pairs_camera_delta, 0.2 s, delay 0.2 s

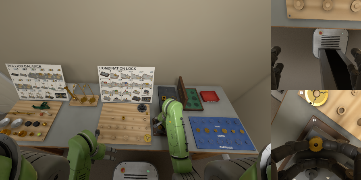R 175 239 731, 0 61 79, -56 -66 50, 19, tips 18 -17 131, 18 18 131, -18 6 130, -18 -6 130. L -183 343 589, 0 61 79, 100 2 -1, 126, tips 18 74 147, 18 -74 147, -18 -74 147, -18 74 147. Base. Camera 796, 0 -61 -79

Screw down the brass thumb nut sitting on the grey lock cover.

R: position x=+3 y=+6 z=-4 rotation rx=+0.1 ry=+15.6 rz=+20.2 grip=-15 thumb thumb_x=+0 thumb_y=+7 thumb_z=-3 index index_x=+0 index_y=-10 index_z=-5 middle middle_x=+0 middle_y=-8 middle_z=-5 ring ring_x=+0 ring_y=+8 ring_z=-5 | L: position x=+0 y=+0 z=+0 | base forward=+0 left=+0 turn_left=+0.0
